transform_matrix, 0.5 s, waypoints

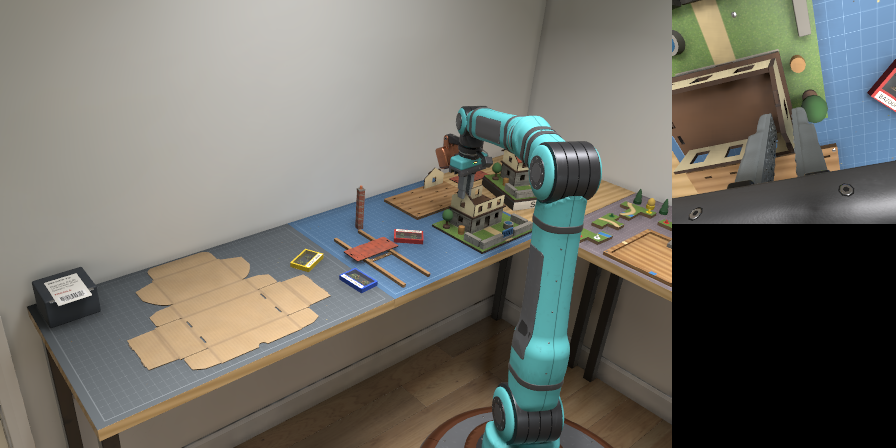R 583 -301 126, 0 0 -100, 0 100 0, 16. Base. Camera -553 1078 942, 69 -55 -47, -61 -79 3
matrix: -1.000 0.001 -0.001 0.583 0.001 1.000 -0.001 -0.301 0.001 -0.001 -1.000 0.126; gripper: 0.016
base: 0.000 0.000 0.000

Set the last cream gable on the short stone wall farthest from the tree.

matrix: -0.966 -0.259 -0.001 0.639 -0.259 0.966 0.000 -0.334 0.001 0.000 -1.000 0.167; gripper: 0.024
